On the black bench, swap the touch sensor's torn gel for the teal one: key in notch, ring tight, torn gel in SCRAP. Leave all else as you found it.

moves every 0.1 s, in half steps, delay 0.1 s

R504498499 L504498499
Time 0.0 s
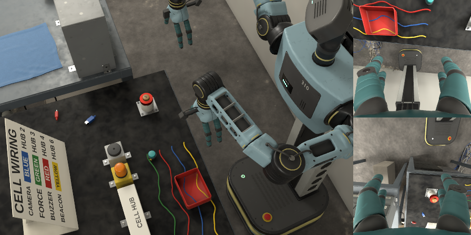C558 R495799532500600500542500409112t519434631i519566631m481566631r481434631e559745575 L517807436500600500458500591111t519566631i519434631m481434631r481566631e568769381

hold
R503502504496504501500e497512507
R502510510492510500500e497530517
R503520514487516497500e496552527
R502532510482518493500e490574533 L502500500
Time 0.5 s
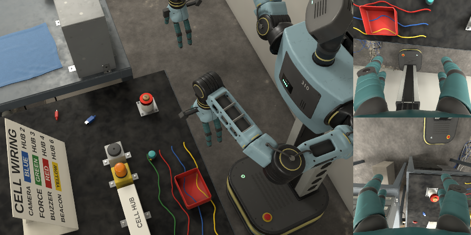C558 R495799533500600497539497408112t519434631i519566631m481566631r481434631e559747576 L517807435500600500458500591111t519566631i519434631m481434631r481566631e568769381

R502544498478520490500e480594531
R499554478477518488500e466608523
R496556450479512486500e447620511
R492552420483504485500e422616490
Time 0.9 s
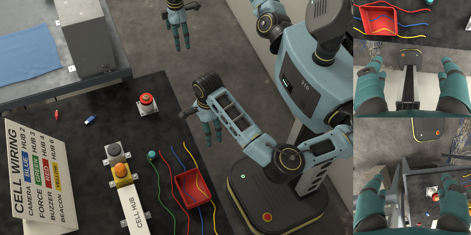C558 R495807532505599484527483405112t519434631i519566631m481566631r481434631e557761582 L517807436500600500458500591111t519566631i519434631m481434631r481566631e568769381

R490542394489496486500e407606466
R490528375498490490500e396582444 Le499500504
R493510367506484499500e393554428
R495490368516482507500e397522417
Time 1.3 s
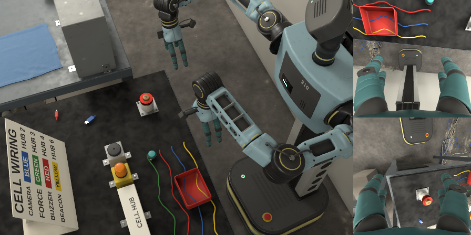C558 R493815514513597478528475407112t519434631i519566631m481566631r481434631e543780578 L517807436500600500458500591111t519566631i519434631m481434631r481566631e568769381

R499476380521482512500e406496413
R503468395524484517500e421478416
R503466416523488520500e442466426 Le498502502
R503468438518492519500e459464441
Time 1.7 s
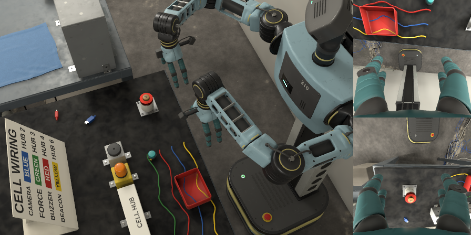C558 R492811494508599492539489408112t519434631i519566631m481566631r481434631e526781563 L517807435500600500458500591111t519566631i519434631m481434631r481566631e568769381

R502476461513494516500e473474457
R502486479e484486473
Re493492487
R504498497500500502500
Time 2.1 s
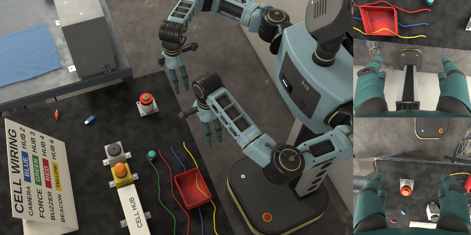C558 R491808488500600500542500409112t519434631i519566631m481566631r481434631e520776555 L517807436500600500458500591111t519566631i519434631m481434631r481566631e568769381

hold
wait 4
R504498499
R506498499
hold
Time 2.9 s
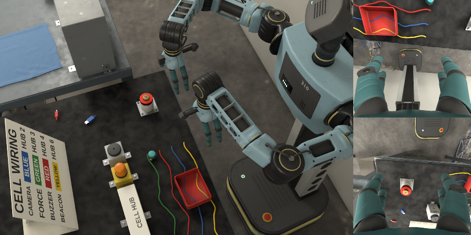C558 R491807488500600500542500409112t519434631i519566631m481566631r481434631e520776555 L517807436500600500458500591111t519566631i519434631m481434631r481566631e568769381

hold
hold
R508500488t500506500i500494500m500494500r500506500 L510502488t500494500i500506500m500506500r500494500e504496491
R515504474t500512500i500488500m500488500r500512500 L516506476t500488500i500512500m500512500r500488500e517490474
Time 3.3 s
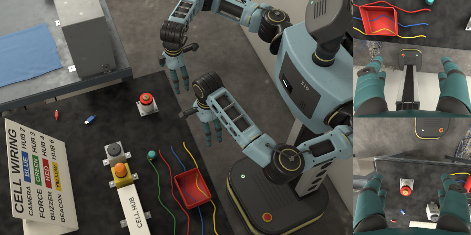C558 R492807488500600500542500409112t519434631i519566631m481566631r481434631e520776555 L517807436500600500458500591111t519566631i519434631m481434631r481566631e568769381

R526510450500502500500t500512500 L527512454t500488500i500512500m500512500r500488500e531488453
R536516427500504500500t500511500i500489500m500489500r500511500 L537518431t500489500i500511500m500511500r500489500
R545522403500506500500t500511500i500489500m500489500r500511500 L548524408t500489500i500511500m500511500r500489500
R552526385500506500500t500511500i500489500m500489500r500511500 L557532392t500489500i500511500m500511500r500489500
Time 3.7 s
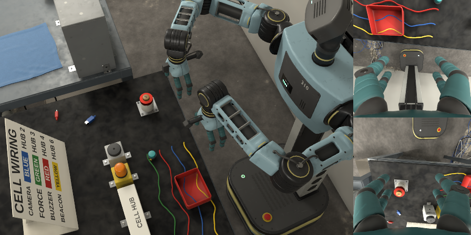C558 R496810479500600500541500409088t519448631i519553631m481553631r481447631e518776550 L521809427500600500458500591088t519552631i519447631m481447631r481553631e573768374

R557528374500508500500t500511500i500489500m500489500r500511500 L563534381t500489500i500511500m500511500r500489500
R561530371500508500500t500511500i500489500m500489500r500511500 L566536376t500489500i500511500m500511500r500489500
R561530371498508500500t500511500i500489500m500489500r500511500 L566536376t500489500i500511500m500511500r500489500
R560530375498508500500t500504500i500490500m500490500r500510500 L565534380t500489500i500511500m500511500r500489500
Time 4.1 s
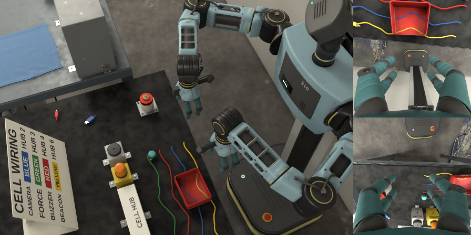C558 R505815458500600501536501407062t519462631i519540632m481540632r481460632e512777534 L531815407499600500458499591062t519538631i519460631m481460631r481540631e586772359

R554526387498506500500t500504500i500496500m500496500r500504500 L560530394t500495500i500511500m500511500r500489500
R545522403498506500500i500499499m500499499r500501499 L550526408t500495500i500505500m500505500r500495500
R534516428t500507499i500493499m500493499r500507499 L537520433t500499499i500501499m500501499r500499499
R523512452t500501500i500499500m500499500r500501500 L525512454t500492498i500508498m500508498r500492498
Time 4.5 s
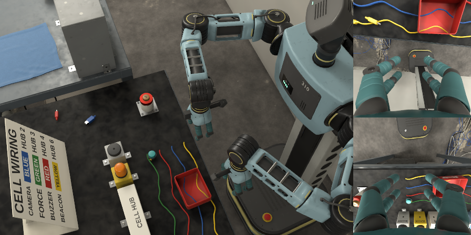C558 R514819438500600501533501406051t519467631i519534631m481534631r481466631e511778515 L541820389500600501458499591044t519530631i519470632m481470632r481530632e603776348

R514506477i500499500m500499500r500501500 L514506479t500499500i500501500m500501500r500499500
Ri500501500m500501500r500499500 L507502492t500495500i500508499m500508499r500492499
Rt500499500 Lt500502501i500499501m500499501r500501501
hold
